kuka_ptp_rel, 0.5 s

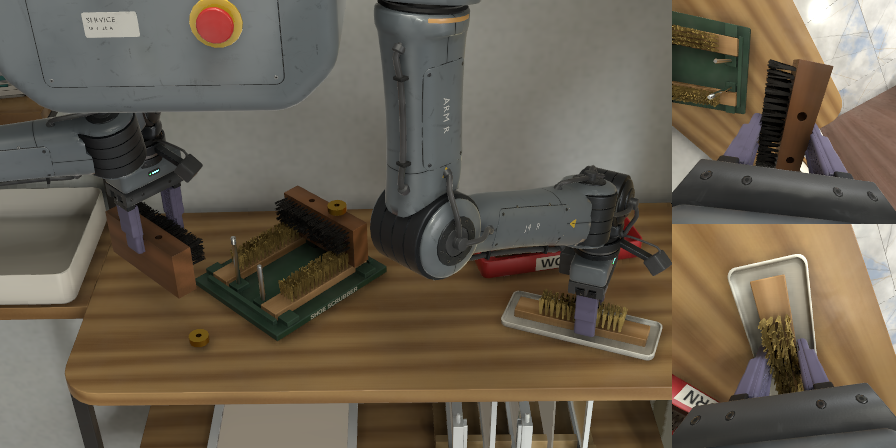R joints -12 -5 47 87 -20 -75 -96, 233 -475 21, 0 0 -100, -93 36 0, 36. L joints 0 34 -70 127 67 -102 54, 210 130 189, 0 0 -100, -74 68 0, 55. Torso joints 604. Base. Camera -925 -237 985, 82 8 -57, 7 -100 -5

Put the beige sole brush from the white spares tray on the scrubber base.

R: PTP_REL {A1 -6.16, A2 -2.27, A3 -6.93, A4 17.92, A5 -0.12, A6 -10.17, A7 3.70}
R: GRIP(0.0)
L: GRIP(45.5)
